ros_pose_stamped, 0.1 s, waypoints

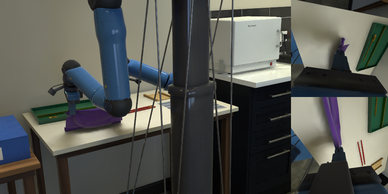R 358 -10 110, 35 -11 -93, 89 -29 36, 2. L 422 197 110, 35 -11 -93, 89 -29 36, 2. Base. Camera -932 917 568, 73 -63 -26, -66 -75 -4
right_pose: {position: {x: 0.3575, y: -0.0095, z: 0.1105}, orientation: {x: 0.796, y: 0.577, z: 0.111, w: 0.147}}
right_gripper: {position: 0.0018}
left_pose: {position: {x: 0.4222, y: 0.1971, z: 0.1099}, orientation: {x: 0.796, y: 0.577, z: 0.108, w: 0.150}}
left_gripper: {position: 0.0021}
base: {forward: 0.0000, left: 0.0000, turn_left: 0.000}

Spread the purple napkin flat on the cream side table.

right_pose: {position: {x: 0.3716, y: -0.0086, z: 0.1505}, orientation: {x: 0.774, y: 0.583, z: 0.150, w: 0.198}}
right_gripper: {position: 0.0002}
left_pose: {position: {x: 0.4363, y: 0.1981, z: 0.1499}, orientation: {x: 0.775, y: 0.582, z: 0.149, w: 0.195}}
left_gripper: {position: 0.0028}
base: {forward: 0.0000, left: -0.0001, turn_left: 0.000}
